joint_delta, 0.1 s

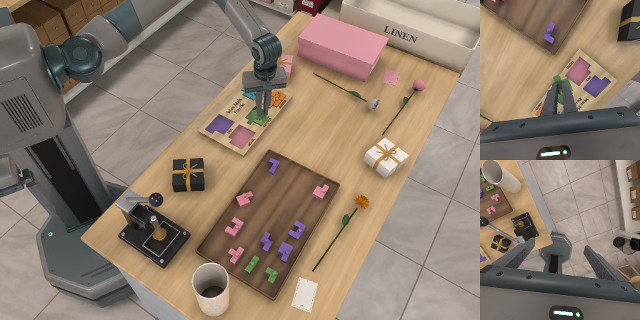R joints 119 15 -85 93 -61 100 -99, 520 1 402, 0 0 -100, 0 -100 0, 128. L joints 56 115 -71 107 100 -74 -23, 271 714 129, 0 0 -100, -27 -96 0, 12. Torso joints 766. Base. Camera 1048 244 1142, -51 25 -82, 45 89 0

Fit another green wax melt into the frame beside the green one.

R500500500499500500500500 L516561431480523538556495 B500500500
